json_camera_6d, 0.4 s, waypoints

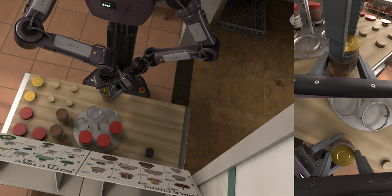R -187 -39 1385, -13 43 89, -93 26 -26, 49. L -191 -21 1432, -75 66 -4, -64 -72 25, 57. Base. Camera 2227, 13 -42 -90
{"right": {"position": [-0.187, -0.039, 1.385], "rotation": [0.346, 0.865, -0.364, -0.929, 0.263, -0.259], "gripper": 0.049}, "left": {"position": [-0.191, -0.021, 1.432], "rotation": [-0.136, -0.213, -0.968, -0.643, -0.724, 0.250], "gripper": 0.057}, "base": [0.000, 0.000, 0.000]}

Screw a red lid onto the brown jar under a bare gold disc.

{"right": {"position": [-0.187, -0.039, 1.387], "rotation": [0.338, 0.868, -0.363, -0.932, 0.256, -0.255], "gripper": 0.074}, "left": {"position": [-0.192, -0.021, 1.432], "rotation": [-0.132, -0.212, -0.968, -0.636, -0.731, 0.247], "gripper": 0.044}, "base": [0.000, 0.000, 0.000]}
